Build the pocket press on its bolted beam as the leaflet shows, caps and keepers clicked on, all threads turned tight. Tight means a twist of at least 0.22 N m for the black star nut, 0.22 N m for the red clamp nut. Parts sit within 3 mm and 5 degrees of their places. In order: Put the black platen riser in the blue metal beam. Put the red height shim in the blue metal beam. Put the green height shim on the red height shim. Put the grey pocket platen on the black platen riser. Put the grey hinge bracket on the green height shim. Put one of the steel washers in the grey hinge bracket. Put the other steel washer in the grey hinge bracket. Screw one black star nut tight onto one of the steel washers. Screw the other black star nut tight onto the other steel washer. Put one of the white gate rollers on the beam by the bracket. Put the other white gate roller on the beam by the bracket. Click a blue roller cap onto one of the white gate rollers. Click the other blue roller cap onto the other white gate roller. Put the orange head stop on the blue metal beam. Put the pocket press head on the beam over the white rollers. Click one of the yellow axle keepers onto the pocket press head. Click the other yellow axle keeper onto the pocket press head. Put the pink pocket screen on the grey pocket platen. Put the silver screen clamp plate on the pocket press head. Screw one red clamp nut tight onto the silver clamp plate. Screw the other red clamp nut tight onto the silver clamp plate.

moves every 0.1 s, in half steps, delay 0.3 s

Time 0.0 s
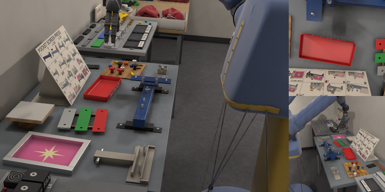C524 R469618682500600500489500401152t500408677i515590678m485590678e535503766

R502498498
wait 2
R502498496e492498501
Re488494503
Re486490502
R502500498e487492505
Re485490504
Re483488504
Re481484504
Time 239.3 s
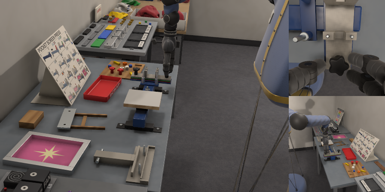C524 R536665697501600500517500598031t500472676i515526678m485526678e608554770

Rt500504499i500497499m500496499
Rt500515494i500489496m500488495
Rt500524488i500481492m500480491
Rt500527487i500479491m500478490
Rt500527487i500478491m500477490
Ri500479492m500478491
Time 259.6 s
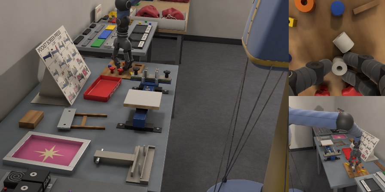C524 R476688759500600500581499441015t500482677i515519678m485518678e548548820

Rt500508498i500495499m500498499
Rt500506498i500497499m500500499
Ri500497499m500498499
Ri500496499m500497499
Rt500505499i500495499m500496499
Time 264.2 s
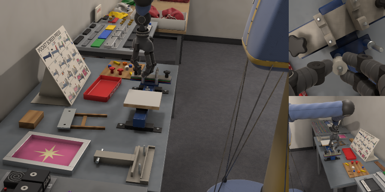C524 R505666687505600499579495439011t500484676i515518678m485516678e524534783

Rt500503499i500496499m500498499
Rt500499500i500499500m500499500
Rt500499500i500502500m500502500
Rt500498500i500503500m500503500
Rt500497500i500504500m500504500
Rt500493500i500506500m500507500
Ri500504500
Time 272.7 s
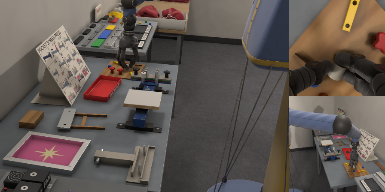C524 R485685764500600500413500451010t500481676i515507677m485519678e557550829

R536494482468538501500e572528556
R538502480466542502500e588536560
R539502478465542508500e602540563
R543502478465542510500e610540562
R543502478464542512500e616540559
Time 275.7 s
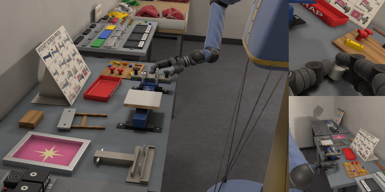C524 R522690741409537481468464588010t500481676i515507677m485519678e621605850

Rt500496500i500505500m500504500
Rt500492500i500515501m500508500
Rt500489500i500521501m500511500
Rt500492500m500508500
hold
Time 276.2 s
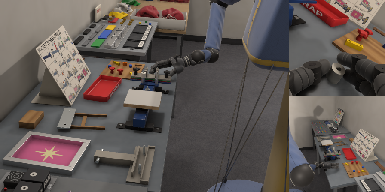C524 R522690741409537481468464588016t500477677i515510677m485522678e621605850

hold
Ri500502500
Rt500498500
hold
hold
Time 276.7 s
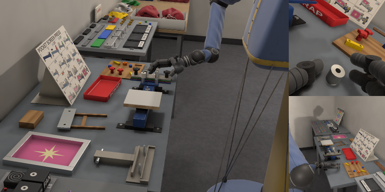C524 R522690741409537481468464588041t500468676i515531678m485532679e621605850

hold
Rt500498501
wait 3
R502486498
R502470498
R502454498e506470515
R502448498500498498500t500505499i500497500m500495499
R498458498503486490500t500506499i500496500m500494499
R498474500506472483500t500506500m500495500
R500486502509466477500t500501500i500501500m500499500
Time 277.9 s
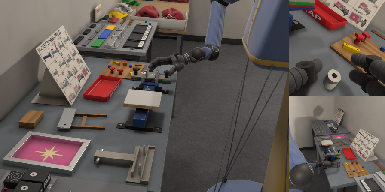C524 R522685741409537481468464588043t500466677i515531678m485532679e622602851

R502490504509464473500t500503500i500498500m500498500
R500492504509464473500t500501500i500500501m500499500
R500492504511462471500t500504499i500497500m500497499
R498492502513458471500t500501500m500499500
R498492504517456472500i500498500m500500501
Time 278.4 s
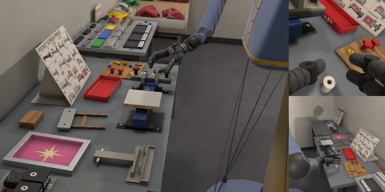C524 R522679741421551466445466577034t500471677i515529678m485527678e627581859

R498494502523454470500t500499500m500501500e448458496
R496494502527452471500t500499500
R494494499529450473500
R496498500531450475500
R498498498535452478500
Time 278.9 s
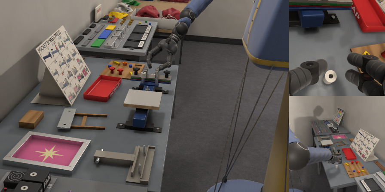C524 R522678742451572451416474547030t500474676i515526678m485525678e624567861

R498500498536452484500e378472457
R498504496538452488500
R499506494539452490500
R499506492539452492500
R501506494539452496500e386476433
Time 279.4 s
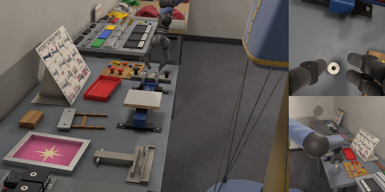C524 R522679742486590459401485501030t500473676i515526678m485526678e599561854

R503508494538454502500
R503508494532460503500
R503506494524470503500
R502502496516482502500
hold
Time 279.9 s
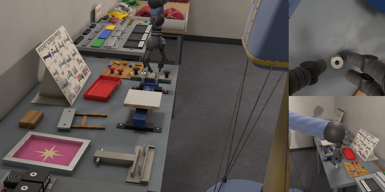C524 R522681743500599488410495457030t500473676i515526678m485526678e571555840

hold
hold
R502508500e498498498
R502518502e498508496
R500524500
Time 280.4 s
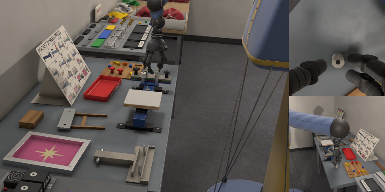C524 R522682742500600500417500444030t500473676i515526678m485526678e562554833

R500526498
R500520498
R502516498
hold
R502500498
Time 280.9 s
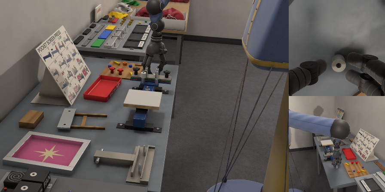C524 R522687743500600500417500444030t500473676i515526678m485526678e561556832

hold
Rt500504500i500495500m500496500
hold
Rt500504500i500495500
Rt500504501i500495500m500496501
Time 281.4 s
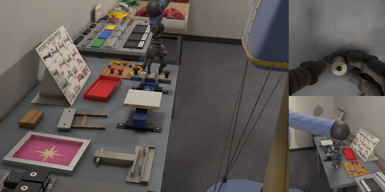C524 R522690743500600500417500444030t500473676i515526678m485526678e561558832

Rt500504501i500495500m500496501
Rt500505500i500495500m500496500
Rt500506500i500494500m500494500
Rt500501500i500500499m500494500
Rt500502499i500498499m500499499
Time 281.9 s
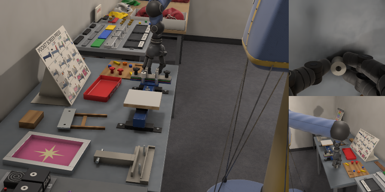C524 R522690743500600500417500444017t500479677i515518678m485520679e561558832

Rt500505498i500496499m500498499
Rt500508497i500494499m500497498
hold
Ri500494498m500496498
hold
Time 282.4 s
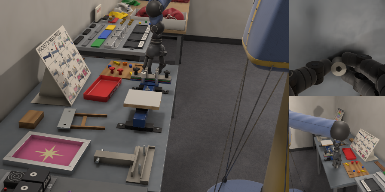C524 R522690743500600500417500444013t500482677i515516678m485517678e561558832

Rm500496499
hold
hold
R502484498t500507498
R502468498m500495498
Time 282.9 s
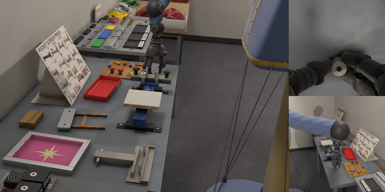C524 R522690743500600500417500444012t500482677i515516679m485517678e561558832

R502446496t500507497i500493497
R503428494
R502408480t500508497e494446495
R502400462m500495498e482438482
R501406432
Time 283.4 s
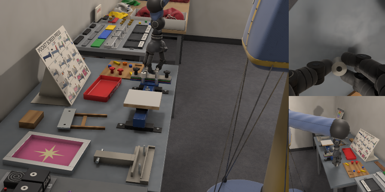C524 R522682743499600500417499444011t500483677i515516678m485517678e562555833

R504426410e445458448
R504442392500502498500e424438419
R505464382e418446407
R507474380500502498500e423472407
R505474380e430482406
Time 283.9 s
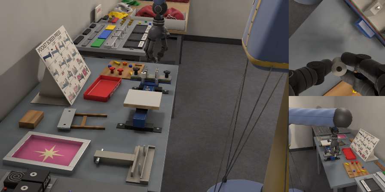C524 R522660728499600500417499444011t500483677i515516678m485516678e555541826

R506476384e435456394
R506476392498502500500e446452400
R504480408e460474421
R504488430
R503502458
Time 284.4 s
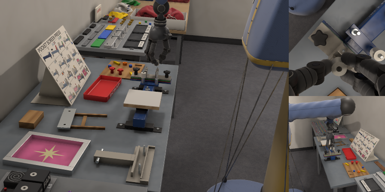C524 R523654698500600500416500446011t500483677i515516678m485516678e534529799

R502512480
R501510492
R502504496500500502500
hold
hold
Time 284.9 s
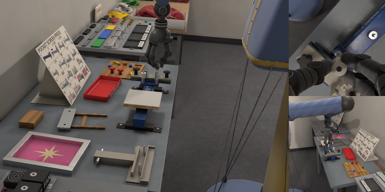C524 R523654685500600499416500446011t500483677i515516678m485516678e526526784

hold
hold
R502508500496500500500
R502518502494500501500
R502520502
R502516498
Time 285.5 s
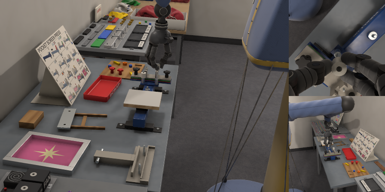C524 R523654685500600499416499446011t500483677i515516678m485516678e526527784

R502514496
R502518496
R502522498
R502524498e498518500
R500524498e498518500
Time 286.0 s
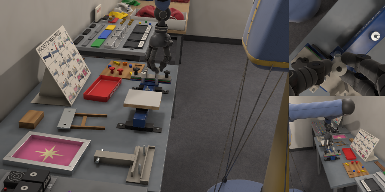C524 R523659685499600497416497446011t500483677i515516678m485516678e526532787

R502522498e500518504
R502512498e501514506
R502502498e502506504
Re502502504
hold
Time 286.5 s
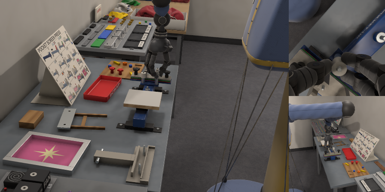C524 R523666685499600497416497446011t500483677i515516678m485516678e525536786

hold
Rt500506498i500494498m500496499
Rt500502499i500498499m500499499
Rt500499500i500501500m500501500
Rt500498500i500502500m500502500
Rt500497500i500503500m500503500
Rt500496500i500504500m500504500
Rt500493500i500508500m500508500
Ri500506500m500505500
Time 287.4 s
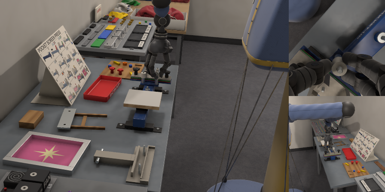C524 R523666685499600497416497446015t500481677i515518678m485518678e525536786

Ri500503500
Rt500499500
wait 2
R500484498t500502499i500498499m500499500
R498466502t500505498i500496498m500497499
R488448519t500502500i500499500m500499500
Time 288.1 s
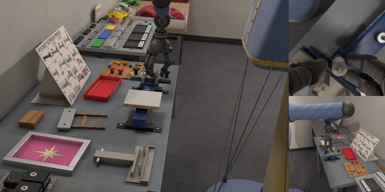C524 R523666685499600497416497446028t500474677i515525678m485525678e525536786

R474442539t500503500i500498500m500498500
R451456567t500505499i500496499m500496499e541466565
R434480589502498498500t500499500i500501500m500500501e545482571
R425494603t500497501i500502501e548494576
R424498605m500502501e547496567
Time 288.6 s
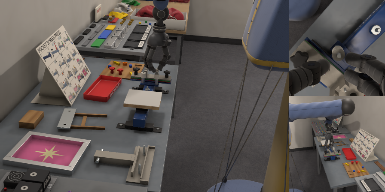C524 R520657689499600497416497447024t500477676i515523678m485523678e529530791

R424496605502500500500e544496559
R425496603e539498550
R427498603e534502542
R424498605504498502500e530502537
R424496605e525502529
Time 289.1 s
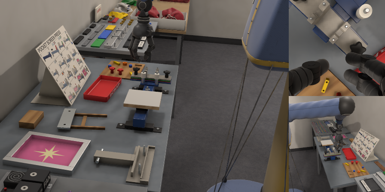C524 R501655715500600497416499446025t500476677i515523678m485523678e541527809

R424496605e520502522
R425496603e514502516
R425498603504500500500
R429506597
R434518587
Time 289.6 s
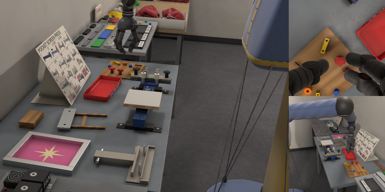C524 R481655744500600498417499445025t500476677i515523678m485523678e549526818

R450534569502498502500e490524495
R465546548e485530490
R479556528e483534488
R488560517
R495564508
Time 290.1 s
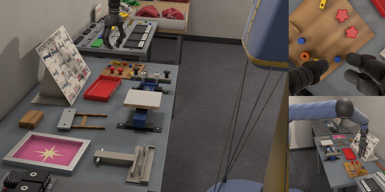C524 R463659768501600499417500444025t500476677i515523678m485523678e549529819

R500564502
R500554498502500502500
R500538498
R502518496
hold
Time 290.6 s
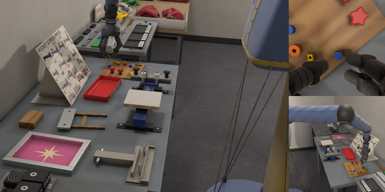C524 R460676773501600499417501444025t500476677i515523678m485523678e546538817

hold
hold
hold
R502506498
R502516498
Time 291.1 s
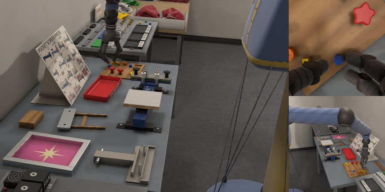C524 R460682773500600500417500444025t500476677i515523678m485523678e545542816

R502522498e491514491
R502524498
R502520498
R502514498
hold
